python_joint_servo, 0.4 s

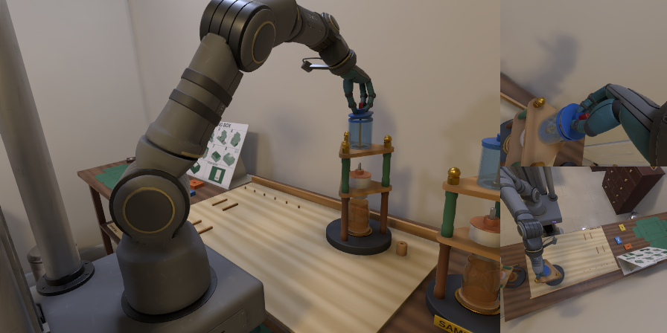R joints 30 30 51 73 -52 55 40, 621 5 380, 6 -9 -99, 97 -23 8, 13, tips 14 26 105, 18 51 105, 4 52 105. Torso joints 568. Base. Camera -95 -416 492, 60 74 -30, 76 -65 -8
arm.servo_j([0.520, 0.528, 0.886, 1.273, -0.899, 0.957, 0.696])
arm.gripper.move(0.013)
arm.move_thumb(0.014, 0.026, 0.105)
arm.move_index(0.018, 0.051, 0.105)
arm.move_middle(0.004, 0.052, 0.105)
torso.move(0.568)
base.move(0.000, 0.000, 0.000)

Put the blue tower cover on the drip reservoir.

arm.servo_j([0.519, 0.540, 0.886, 1.273, -0.890, 0.958, 0.694])
arm.gripper.move(0.000)
arm.move_thumb(0.014, 0.037, 0.102)
arm.move_index(0.018, 0.044, 0.103)
arm.move_middle(0.004, 0.048, 0.103)
